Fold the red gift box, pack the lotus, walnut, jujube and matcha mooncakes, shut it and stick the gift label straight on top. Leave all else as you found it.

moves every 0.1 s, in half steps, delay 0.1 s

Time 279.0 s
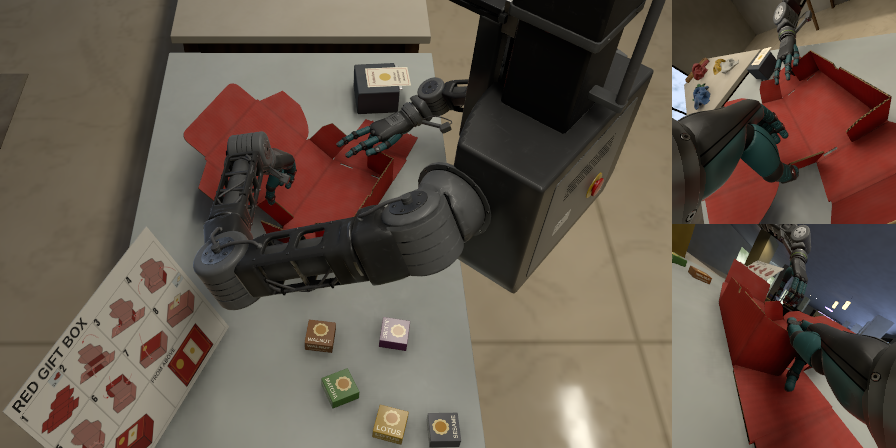C551 R524854588462589474420454461000t548607571i527643596m505528605r483644598e628780573 L469827540492600496455493411047t515484624i521422626m504423625r487422621e459758434

Rm500499495
Rm500499495
Rm500500495
Rm500500495
Rm500500496
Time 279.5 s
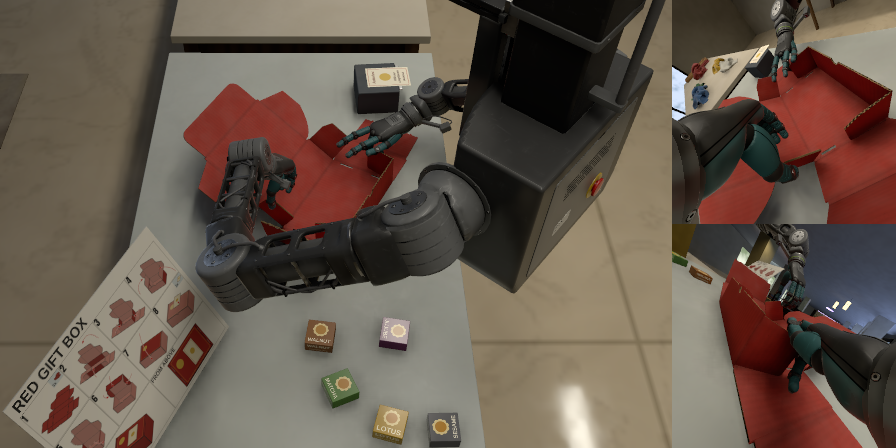C551 R524854588462589474420455461000t548607571i527643596m505526594r483644598e628780573 L470829540492600496455493411047t515484624i521422626m504423625r487422621e460759434

Rm500500495 L496500499
Rm500500495
Rm500501496
Rm500501496 L500500497
Rm500501496
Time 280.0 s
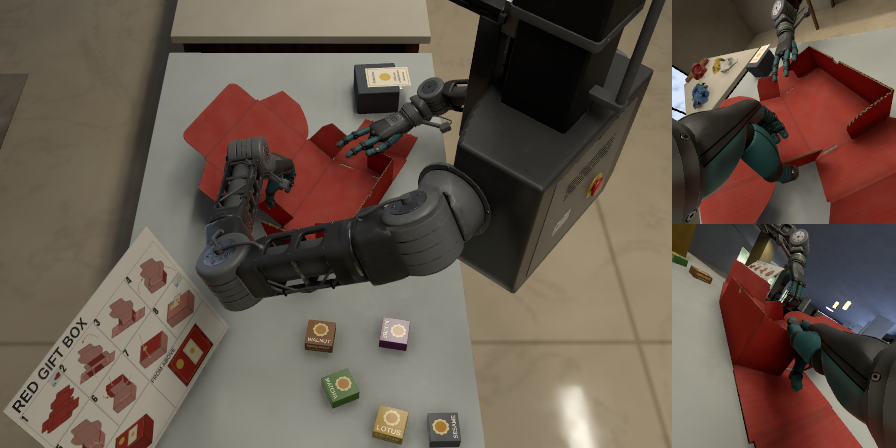C551 R524854588462589474420455461000t548607571i527643596m505526588r483644598e628780573 L469829540492600496455493411047t515484624i521422626m504423625r487422621e460759434

Rm500501496 L500502497
R507528496514500502500m500501496 L501512496
R506522500523500508500m500501496 L501524496
R503518503529502510500m500501496 L503534497
